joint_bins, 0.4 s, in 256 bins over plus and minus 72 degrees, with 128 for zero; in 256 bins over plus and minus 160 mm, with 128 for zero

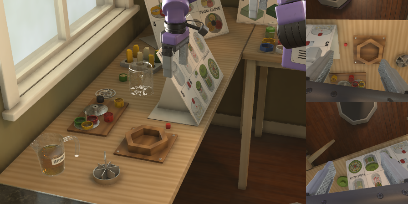R joints 151 31 67 129 114 86 -126, 289 -54 349, 0 0 -100, 0 100 0, 94. L joints 159 -16 -28 120 47 -60 -27, 411 357 271, 0 0 -100, 0 100 0, 94. Torso joints 817. Base. Camera -251 1647 944, 44 -76 -48, -87 -49 -3

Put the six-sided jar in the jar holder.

128 128 128 128 128 128 128 255 128 128 128 128 128 128 128 255 128 128 128 148
